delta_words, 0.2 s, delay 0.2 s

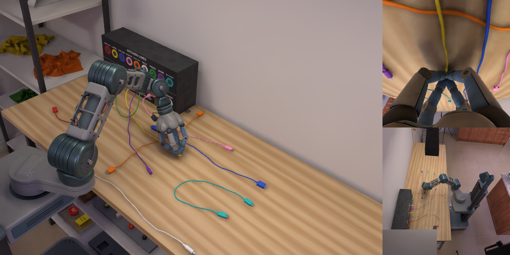R 1 999 1129, 33 87 -36, 94 -34 4, 3, tips 0 -13 157, 14 0 158, 0 9 158, -9 0 158. Base. Camera 1026, 3 62 79, 100 -5 0

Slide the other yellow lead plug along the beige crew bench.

R up 2 close 3t500508496i486500493m500488493r513500492 B500500500
